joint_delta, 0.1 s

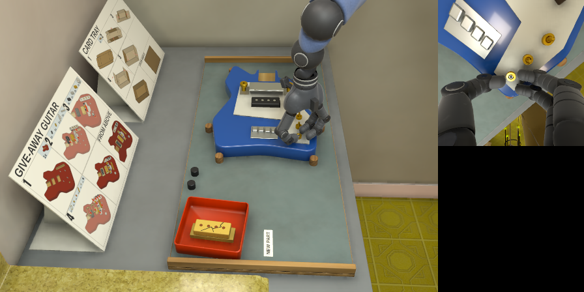R joints 124 38 -125 120 -66 16 -64, 661 -208 60, -1 0 -100, -62 -78 0, 17, tips 0 -21 158, 15 20 160, -15 19 160. Torso joints 550. Base. Camera 490 762 911, 29 -68 -67, -93 -35 -5

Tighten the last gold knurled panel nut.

R507498489501508502360490t500505500i500495500m500495500 B500500500
